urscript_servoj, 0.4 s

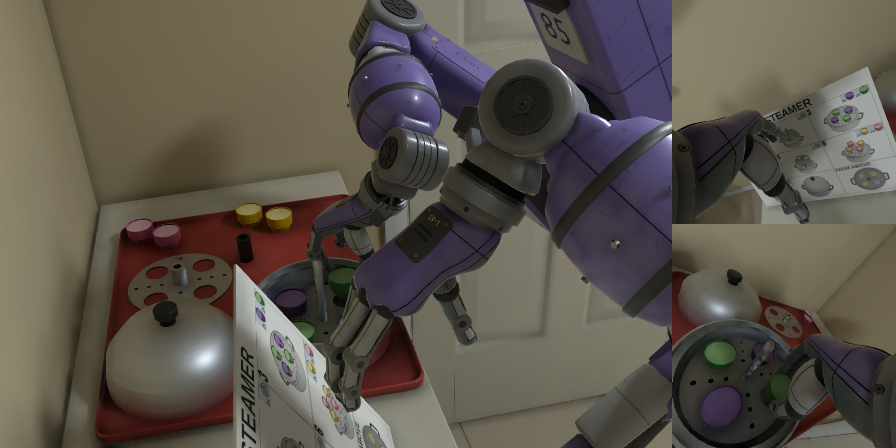R joints -1 126 52 142 84 -98 132, 414 -248 81, 0 -1 -100, 57 -82 0, 39, tips 15 20 124, 24 73 125, 6 75 125, -10 43 56. L joints 155 43 -73 105 86 -102 60, 520 143 275, 0 0 -100, -100 0 0, 96, tips 15 12 123, 21 -106 124, 4 -106 125, -13 -107 122. Torso joints 236. Base. Camera 738 577 693, -31 -80 -51, -91 40 -7
servoj([-0.0243, 2.1996, 0.9042, 2.4746, 1.4730, -1.7085, 2.3031]) # right
rq_move(151) # right
set_thumb([0.015, 0.020, 0.124]) # right
set_index([0.024, 0.073, 0.125]) # right
set_middle([0.006, 0.075, 0.125]) # right
set_ring([-0.010, 0.043, 0.056]) # right
servoj([2.7016, 0.7583, -1.2714, 1.8249, 1.4925, -1.7754, 1.0402]) # left
rq_move(0) # left
set_thumb([0.015, 0.012, 0.123]) # left
set_index([0.021, -0.106, 0.124]) # left
set_middle([0.004, -0.106, 0.125]) # left
set_ring([-0.013, -0.107, 0.122]) # left
set_torso([0.236])
set_base([0.000, 0.000, 0.0000])

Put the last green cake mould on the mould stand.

servoj([-0.0748, 2.2100, 0.8653, 2.4933, 1.4060, -1.6783, 2.3540]) # right
rq_move(190) # right
set_thumb([0.016, 0.030, 0.123]) # right
set_index([0.024, 0.067, 0.124]) # right
set_middle([0.006, 0.069, 0.124]) # right
set_index([0.021, -0.107, 0.123]) # left
